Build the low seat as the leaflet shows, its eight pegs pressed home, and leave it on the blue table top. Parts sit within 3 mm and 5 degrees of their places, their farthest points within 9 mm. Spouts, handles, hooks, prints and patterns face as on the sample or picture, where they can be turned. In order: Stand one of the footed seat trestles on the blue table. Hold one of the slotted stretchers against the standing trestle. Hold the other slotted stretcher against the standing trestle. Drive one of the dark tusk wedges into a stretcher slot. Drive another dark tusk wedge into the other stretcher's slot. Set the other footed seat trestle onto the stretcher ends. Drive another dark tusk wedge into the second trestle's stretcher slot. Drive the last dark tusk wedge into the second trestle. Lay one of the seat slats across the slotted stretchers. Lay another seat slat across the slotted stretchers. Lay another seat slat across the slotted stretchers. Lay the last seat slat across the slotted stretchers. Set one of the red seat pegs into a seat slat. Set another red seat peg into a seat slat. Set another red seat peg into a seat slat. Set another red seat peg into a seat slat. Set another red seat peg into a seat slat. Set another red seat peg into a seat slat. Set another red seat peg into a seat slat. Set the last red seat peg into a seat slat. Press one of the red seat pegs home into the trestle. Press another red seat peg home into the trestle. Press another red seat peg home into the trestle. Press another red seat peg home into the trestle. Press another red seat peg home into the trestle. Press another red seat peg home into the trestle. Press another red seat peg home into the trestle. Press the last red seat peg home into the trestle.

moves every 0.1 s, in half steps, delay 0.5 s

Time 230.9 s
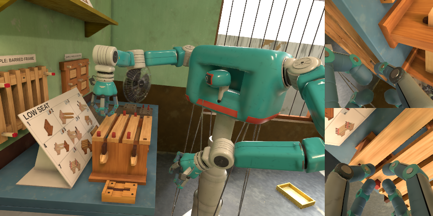C518 R455567423498600501600502507018t500484623i516500623m500516623r484500623e472519491 L521608395439568541421448469006t500500623i519500591m500481591r481500591e619547350

R522486611e502486610
R522490611
R523496609501502498500
R523500609
R522502608
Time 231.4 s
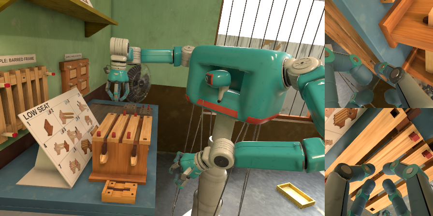C518 R461560451498600501600502505019t500484623i516500623m500516623r484500623e464516520 L522608395439568541421448469006t500500623i519500591m500481591r481500591e619547350

R521506610
R519510609
R520512607498502499500
R520514607
R521516610
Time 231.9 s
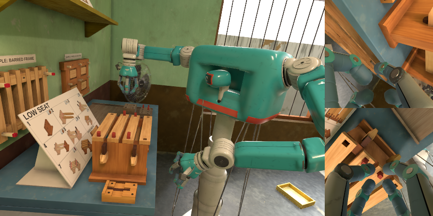C518 R467559481499600501600501504019t500484623i516500623m500516623r484500623e468511551 L522608395439568541421448469006t500500623i519500591m500481591r481500591e619547350

R521518610
R520520607
R520524607500502500500
R519528604
R519530604500502500500
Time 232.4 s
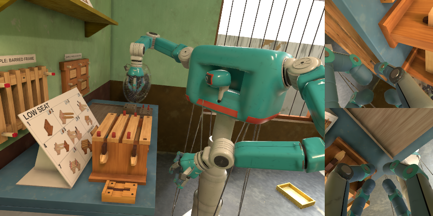C518 R472563511500600499600500503019t500484623i516500623m500516623r484500623e487492578 L522608395439568541421448469006t500500623i519500591m500481591r481500591e619547350

R522534604
R520536603
R519540602
R519546597
R519548594501502498500
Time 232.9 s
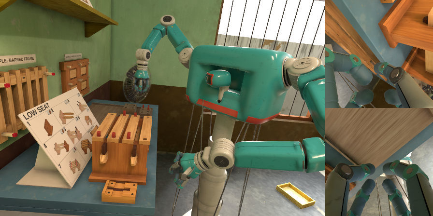C518 R478570540501600499600499502019t500484623i516500623m500516623r484500623e510466581 L522608395439568541421448469006t500500623i519500591m500481591r481500591e619547350

R520550593
R519552590
R517556589
R517558589502502501500
R518556587
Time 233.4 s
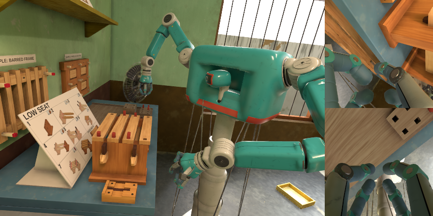C518 R484582568501600499600499501019t500484623i516500623m500516623r484500623e515462580 L522608395439568541421448469006t500500623i519500591m500481591r481500591e619547350

R516548576500500500500
R513534555
R510518530
hold
R502498501
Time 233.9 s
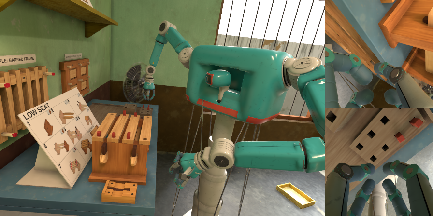C518 R490597592502600500600498500019t500484623i516500623m500516623r484500623e511472586 L522608395439568541421448469006t500500623i519500591m500481591r481500591e619547350

hold
R502502501
R498520503
R497536505
R495536504
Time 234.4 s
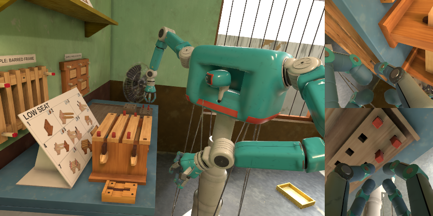C518 R491603602502600500600498500019t500484623i516500623m500516623r484500623e510480590 L522608395439568541421448469006t500500623i519500591m500481591r481500591e619547350

R498532503t500504500i495500499m500497500r503500500
R499528502m500496500r504500500
R502524501t500505500i495500500m500496500
R501512503t500505500i495500500m500495500r504500500
R502502501m500495500r504500500
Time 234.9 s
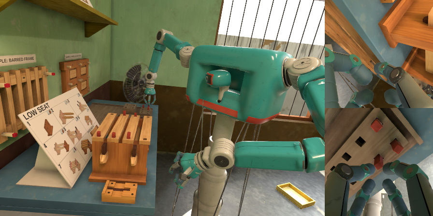C518 R491609603502600500600498501019t500484623i516500623m500516623r484500623e507484591 L522608395439568541421448469006t500500623i519500591m500481591r481500591e619547350

Rt500499500m500499500r504500500
Rt500505497i492500496m500492496r507500496
Rt500514491i481500487m500481487r518500488
Rt500519488i474500481m500474482r525500482
R500498500t500517489i476500483m500477483r523500484
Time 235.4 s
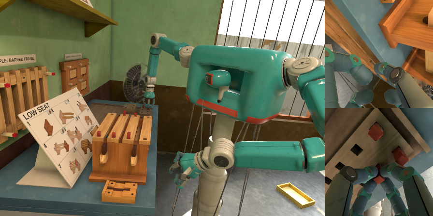C518 R491615603502600501600498501009t500489623i511500623m500512623r487500623e498491587 L521608395439568541421448469006t500500623i519500591m500481591r481500591e619547350

Rt500516490i477500484m500477484r522500485
R500490500
R502474501
R502462501500502500500
R500456500
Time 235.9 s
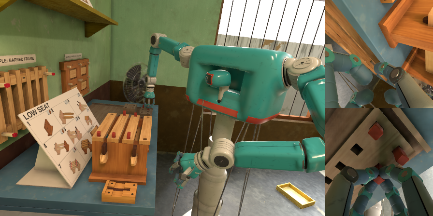C518 R491615603502600500600498501006t500491622i509500622m500510622r490500622e498491587 L522608395439568541421448469006t500500623i519500591m500481591r481500591e619547350

R498444496
R493438489
R477448465
R458462438500498500500
R446472421
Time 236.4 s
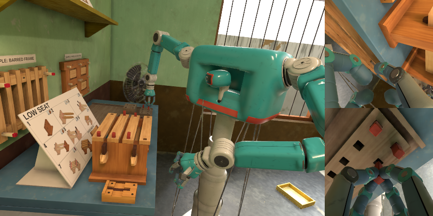C518 R491610603502600500600498500005t500491622i509500622m500510622r490500622e502487588 L522608395439568541421448469006t500500623i519500591m500481591r481500591e619547350

R443476414
R442476412499498502500
R442474412
R441474411
R442476412498500499500e489508495
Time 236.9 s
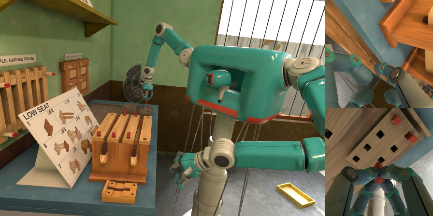C518 R485597594502600500600498500005t500491622i509500622m500510622r490500622e505475584 L522608395439568541421448469006t500500623i519500591m500481591r481500591e619547350

R446476409498498499500e489518503
R451474410e487524506
R458474410
R462476407499498502500
R469476407
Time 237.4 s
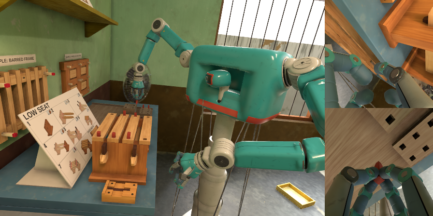C518 R468591570501600500600499501005t500491622i509500622m500510622r490500622e499471577 L522608395439568541421448469006t500500623i519500591m500481591r481500591e619547350

R473474405
R476474402
R481476403500498500500e462616500
R486476402e456606477
R492474400500498500500
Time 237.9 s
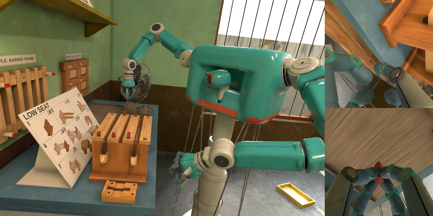C518 R456586545501600500600499503005t500491622i509500622m500510622r490500622e495479579 L522608395439568541421448469006t500500623i519500591m500481591r481500591e619547350

R497474399
R503476398500498500500
R503476398e451542420
R503474398500498500500
R506474397
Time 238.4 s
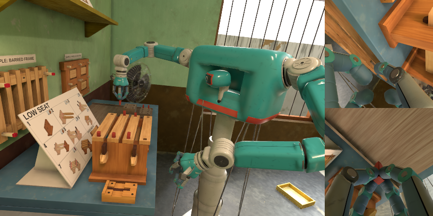C518 R450579518501600500600499504005t500491622i509500622m500510622r490500622e486506580 L522608395439568541421448469006t500500623i519500591m500481591r481500591e619547350

R506476400498498499500
R505478406
R505484418500498500500
R504502446
R502516471i477499484m500478485r522499484
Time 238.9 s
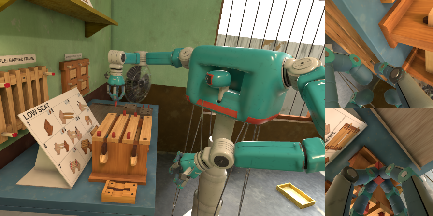C518 R450573489501600500600499506005t500491622i509500622m500510622r490500622e473521561 L522608395439568541421448469006t500500623i519500591m500481591r481500591e619547350

R501514491
Ri477499484r522499485
hold
Ri477499484r522499485
R501500503i477499484r522499485
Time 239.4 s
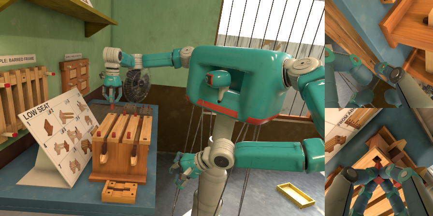C518 R450571468501600501600499507005t500491622i509500622m500510622r490500622e467526539 L522608395439568541421448469006t500500623i519500591m500481591r481500591e619547350

R503508502500498500500i477499484r522499485
R505516503502496501500i477499484r522499485
R503520502i477499484r522499485
R502518501i477499484r522499485
R504514500i477499484r522499485
R508508503i477499484r522499485
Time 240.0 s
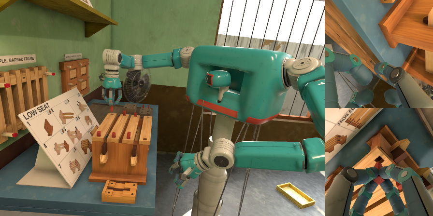C518 R450572467501600500600499507005t500491622i509500622m500510622r490500622e467527537 L522608395439568541421448469006t500500623i519500591m500481591r481500591e619547350

R510504504i477499484r522499485
R508504503i477499484r522499485
R503506502i477499484r522499485
R502512501i477498484r522498485
R502516501i477498484r522498485
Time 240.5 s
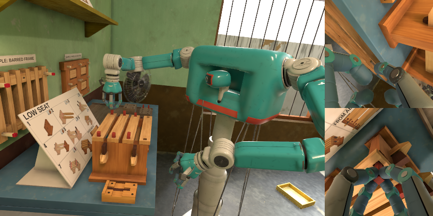C518 R451578467500600501600499509005t500491622i509500622m500510622r490500622e467530538 L522608395439568541421448469006t500500623i519500591m500481591r481500591e619547350

R502516501i477498484r522498485
R502510501i477498484r522498485
Ri477498484r522498485
Ri477498484r522498485
Ri477498484r522498485
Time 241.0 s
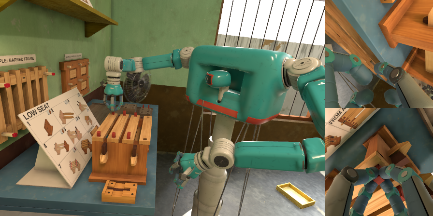C518 R452580467500600501600500509005t500491622i509500622m500510622r490500622e468531538 L522608395439568541421448469006t500500623i519500591m500481591r481500591e619547350

Rt500512493i483499489m500484490r516499490
R502498501t500504498i495500497m500495497r505500497
Rt500499500i501500500m500501500r499500500
R502496501t500498500i502500500m500502500r498500500
R502490501t500497500i503500500m500503500r497500500
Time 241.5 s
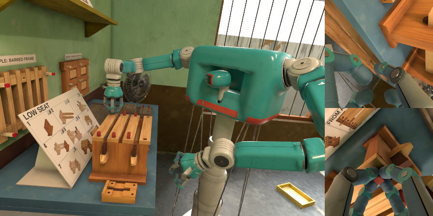C518 R452582467500600501600500509005t500491622i509500622m500510622r490500622e468532538 L522608395439568541421448469006t500500623i519500591m500481591r481500591e619547350

R501474503t500497500i503500500m500503500r497500500
R503454507
R511436528500502500500t500498500i503500500r499500500
R517428551t500498500i503500500m500501500r499500500
R521450575500504500500t500498500m500501500
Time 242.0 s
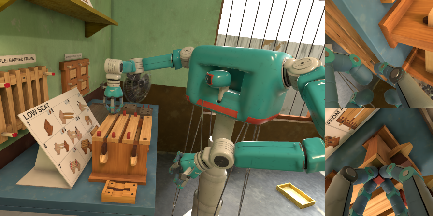C518 R452582467500600501600499509009t500489623i511500623m500512623r488500622e468532538 L522608395439568541421448469006t500500623i519500591m500481591r481500591e619547350

R520482588r498500501
R517502589500502500500m500501501
R514514582
R512524586t500499500
R512530593
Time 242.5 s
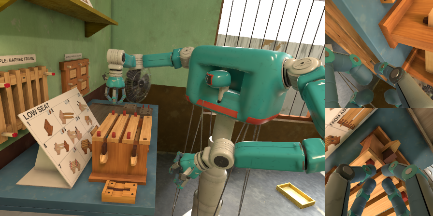C518 R454570473500600501600500508016t500486623i515500623m500515623r485500622e467525544 L521608395439568541421448469006t500500623i519500591m500481591r481500591e619547350

R514532601
R517534605
R517534605
R516532602500502500500
R517530601
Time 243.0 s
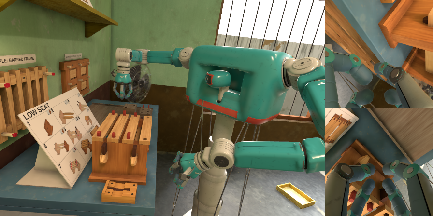C518 R458571496500600501600499506018t500484623i516500623m500516623r484500623e476517567 L522608395439568541421448469006t500500623i519500591m500481591r481500591e619547350

R516526598
R516526598
R518526599500502500500
R519524604
R518524606
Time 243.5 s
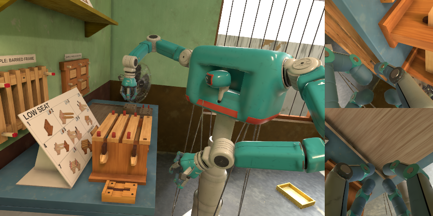C518 R462581525501600500600499505019t500483623i516500623m500516623r484500623e491493582 L522608395439568541421448469006t500500623i519500591m500481591r481500591e619547350

R519524604499502502500
R521526605
R521526605
R523526607
R524524605500502500500
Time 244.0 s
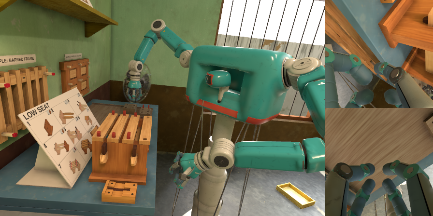C518 R468588552502600500600498504019t500483623i516500623m500516623r484500623e498473577 L522608395439568541421448469006t500500623i519500591m500481591r481500591e619547350

R525524606
R524524608501502498500
R525522603501504498500
R523520588
R518514566
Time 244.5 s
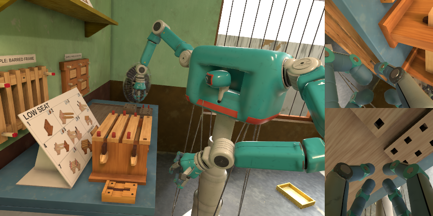C518 R474596581501600500600499503019t500483623i516500623m500516623r484500623e500474580 L522608395439568541421448469006t500500623i519500591m500481591r481500591e619547350

R509506534
hold
R502498501
hold
R502502501
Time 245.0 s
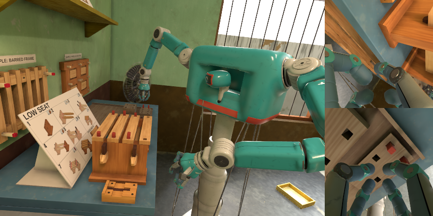C518 R480602608502600500600498500019t500483623i516500623m500516623r484500623e502482586 L522608395439568541421448469006t500500623i519500591m500481591r481500591e619547350

R498520503501502503500
R494538506
R497540505
R498536503t500504501i496500501m500494500r505500500
R500530500
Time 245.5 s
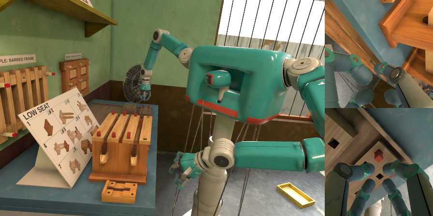C518 R481603612502600500600498500019t500483623i516500623m500516623r484500623e501484587 L522608395439568541421448469006t500500623i519500591m500481591r481500591e619547350

R503524499t500504500i495500500m500494499r505500500
R502512501t500506500i494500500m500495500r506500500
Rt500504498i494500497m500494497r505500497
Rt500511493i484500490m500483490r516500490
Rt500517488i476500482m500475481r524500482
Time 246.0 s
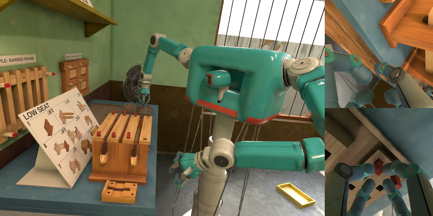C518 R480612613501600501600499500018t500484623i516500623m500516624r484500623e497492587 L522608395439568541421448469006t500500623i519500591m500481591r481500591e619547350

Rt500515490i478500485m500478484r521500485
Rt500516490i477500484m500476483r522500484
R500492500t500518488i475500481m500474480r525500482
R502468501i474500481m500473480
R500444500
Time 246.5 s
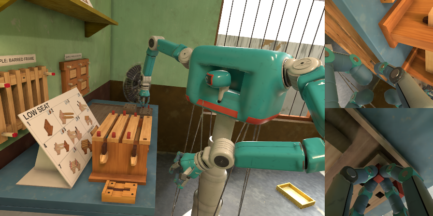C518 R480615613501600501600499500007t500489623i510500623m500510623r490500623e495495586 L522608395439568541421448469006t500500623i519500591m500481591r481500591e619547350

R499430497
R497432486
R484442462
R473456434
R466464415
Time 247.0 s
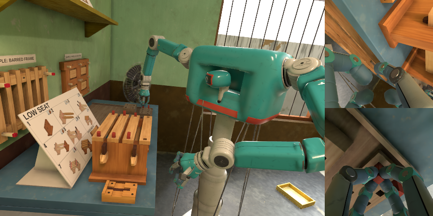C518 R480613613501600501600499500005t500490622i510500622m500509622r490500622e496493586 L521608395439568541421448469006t500500623i519500591m500481591r481500591e619547350

R462466407
R461466404498500499500
R461464404
R460464406e495486485
R461466404e494492491
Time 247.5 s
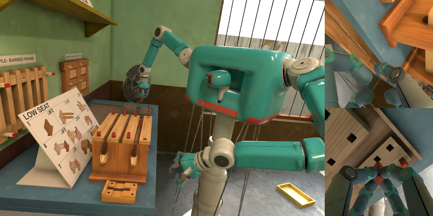C518 R477597605501600501600499499005t500490622i510500622m500509622r490500622e504478585 L522608395439568541421448469006t500500623i519500591m500481591r481500591e619547350

R461466404
R461466404
R462466407497500501500
R463466406
R467468406
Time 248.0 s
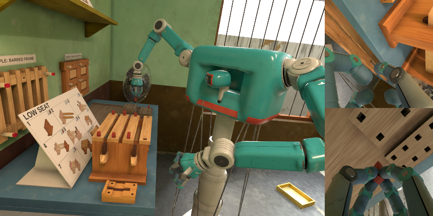C518 R466589579501600500600499499005t500490622i510500622m500509622r490500622e502472580 L522608395439568541421448469006t500500623i519500591m500481591r481500591e619547350

R470470408
R474470406
R479472406
R487474409500498500500
R492476408e453596485
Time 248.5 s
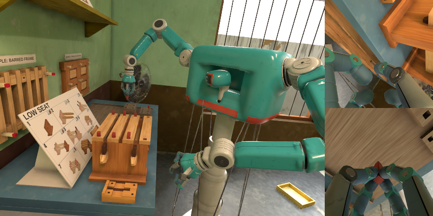C518 R455580553500600499600500500005t500490622i510500622m500509622r490500622e499474579 L522608395439568541421448469006t500500623i519500591m500481591r481500591e619547350

R497478408
R501480408
R507482407498500499500t500519488m500473479
R512486410
R519488410
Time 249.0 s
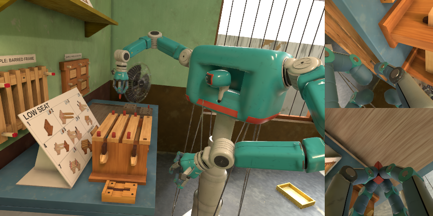C518 R448573528500600499600500500005t500490622i510500622m500509622r490500622e490493581 L522608395439568541421448469006t500500623i519500591m500481591r481500591e619547350

R523488411
R527488408
R532492409
R538494410
R542496411499498502500
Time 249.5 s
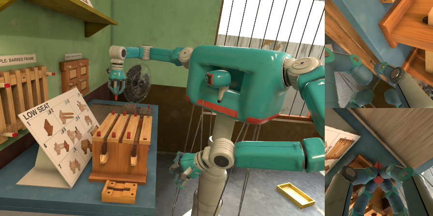C518 R448568501500600499600500501005t500490622i510500622m500509622r490500622e477513569 L522608395439568541421448469006t500500623i519500591m500481591r481500591e619547350

R547498411
R554498411498500499500e488506414
R557500410498500499500e491494414
R558500411
R558502411
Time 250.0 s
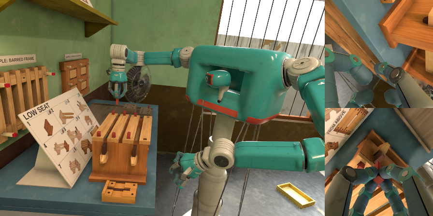C518 R455566476500600499600500501005t500490622i510500622m500509622r490500622e468522548 L522608395439568541421448469006t500500623i519500591m500481591r481500591e619547350

R558502411
R558500411e513488409
R559500410e518480407
R559500410t500518488i475500482r524500483e527492408
R557502413
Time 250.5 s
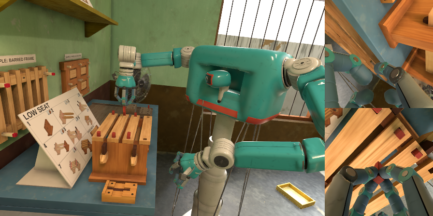C518 R469567451499600499600501502005t500490622i510500622m500509622r490500622e465524524 L522608395439568541421448469006t500500623i519500591m500481591r481500591e619547350

R555502416
R549504427
R533516452497498501500
R517524477
R506516494
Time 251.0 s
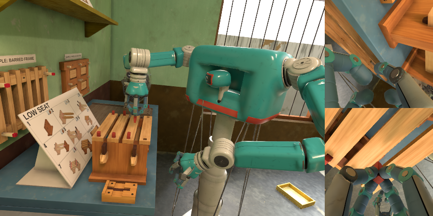C518 R485568426499600499600501502005t500490622i510500622m500509622r490500622e470523498 L522608395439568541421448469006t500500623i519500591m500481591r481500591e619547350

hold
hold
hold
R503508502503498499500
R503518502507496500500
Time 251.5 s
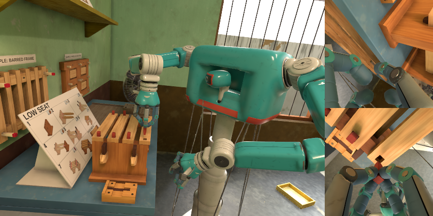C518 R495571410499600498600502503005t500490622i510500622m500509622r490500622e478524482 L522608395439568541421448469006t500500623i519500591m500481591r481500591e619547350

R503520502
R502516501
R497512501
R493508500
R493504500
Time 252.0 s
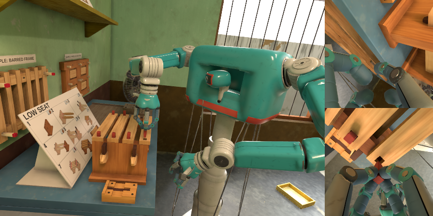C518 R495574410499600499600501504005t500490622i510500622m500509622r490500622e478525481 L521608395439568541421448469006t500500623i519500591m500481591r481500591e619547350

R493502500
R497506501
R502512501
R504516500
R502516501
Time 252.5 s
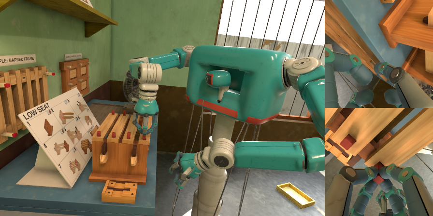C518 R495578410499600501600501505005t500490622i510500622m500509622r490500622e480527481 L522608395439568541421448469006t500500623i519500591m500481591r481500591e619547350

R502510501
hold
hold
R501502503t500514491i480501487m500478485r519501488
R501500503t500505498i493500497m500492496r507500497
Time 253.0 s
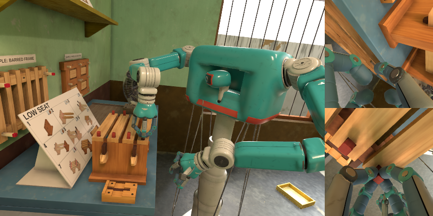C518 R494581409499600501600501505005t500490622i510500622m500509622r490500622e480528481 L522608395439568541421448469006t500500623i519500591m500481591r481500591e619547350

R501496503t500499500i501500500m500501500r499500500
R503492502t500498500i502500500m500502500r498500500
R503476502t500497499i503500499m500503499r497500499
R498458506m500502499
R491450530m500502500r498500500
